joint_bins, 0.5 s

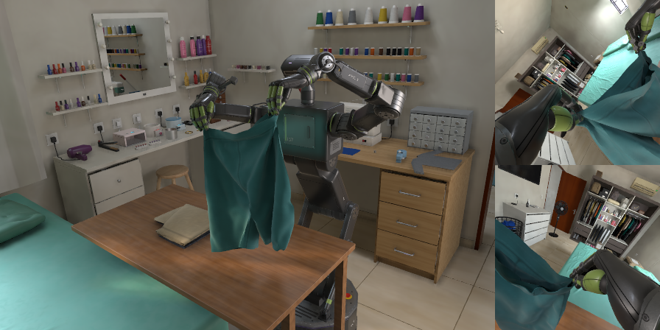R joints 103 36 -66 94 -113 76 -121, 582 -95 1298, 28 32 -90, 95 3 31, 0, tips 16 53 123, 24 56 127, 5 44 123, -13 47 122, -28 49 109. L joints 130 47 -93 82 100 -60 4, 573 204 1380, 44 -8 -90, -74 54 -40, 0, tips 14 -46 124, 22 -53 127, 2 -47 125, -12 -46 121, -28 -49 109. Torso joints 457. Base. Camera 1557 911 1644, -72 -61 -34, -63 78 -5

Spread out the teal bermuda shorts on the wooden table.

143 112 115 112 105 139 127 0 128 128 128 128 128 128 128 128 128 128 128 128 128 128 128 135 127 102 144 75 131 224 0 128 128 128 128 128 128 128 128 128 128 128 128 128 128 128 129 128 128 128
